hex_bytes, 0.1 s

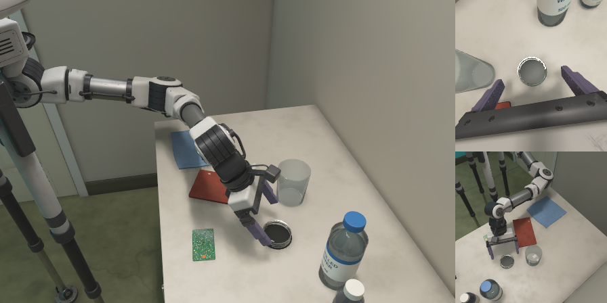R 91 618 508, 52 85 -12, -22 0 -97, 110. Camera 678, 0 64 77, 100 0 0

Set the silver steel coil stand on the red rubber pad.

7F680386F80080080025A
